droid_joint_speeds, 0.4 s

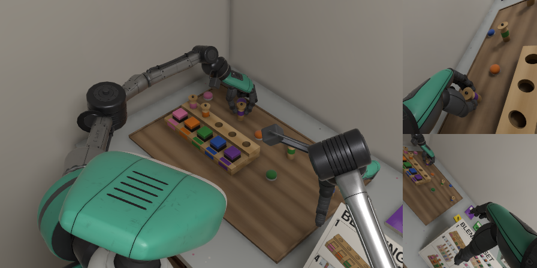R joints 145 49 -73 108 -73 96 -138, 418 -112 360, 0 -1 -100, 91 42 0, 96, tips 15 -12 123, 21 106 124, 4 106 125, -13 107 122, -28 104 102. L joints 115 60 -104 56 121 -59 -42, 665 449 47, 0 0 -100, -87 50 0, 16, tips 15 -31 124, 24 -63 125, 6 -61 125, -10 -40 66, -22 -39 60. Torso joints 141. Base. Camera -60 -443 1009, 40 61 -68, 83 -56 -2

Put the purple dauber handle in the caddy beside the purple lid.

[0.00, 0.00, 0.00, 0.00, 0.00, 0.00, 0.00, 0.00, 0.000, 0.000, 0.000, 0.000, 0.000, 0.000, 0.000, 0.000, 0.000, 0.000, 0.000, 0.000, 0.000, 0.000, 0.000, 0.05, 0.01, -0.05, 0.04, 0.01, 0.01, 0.02, 1.00, 0.002, -0.019, -0.008, -0.002, 0.013, -0.007, 0.000, 0.010, -0.004, 0.000, 0.000, -0.010, 0.002, -0.003, -0.007, 0.000, 0.000, 0.000, 0.000]
